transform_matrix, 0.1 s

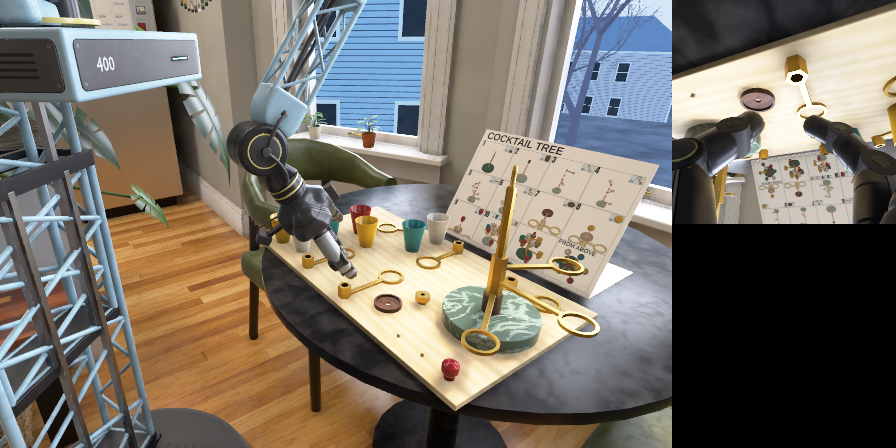R 453 167 109, 48 25 -84, -35 93 8, 37, tips 0 -31 176, 30 125 157, 0 29 178, -30 125 157. Base. Camera 531 -562 513, -11 91 -41, 99 12 -1
matrix: -0.807 -0.346 0.479 0.453 -0.253 0.935 0.250 0.167 -0.534 0.080 -0.842 0.109; gripper: 0.037; thumb: 0.000 -0.031 0.176; index: 0.030 0.125 0.157; middle: 0.000 0.029 0.178; ring: -0.030 0.125 0.157
base: 0.000 0.000 0.000

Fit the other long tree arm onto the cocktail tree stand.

matrix: -0.831 -0.218 0.512 0.425 -0.145 0.973 0.180 0.180 -0.537 0.075 -0.840 0.099
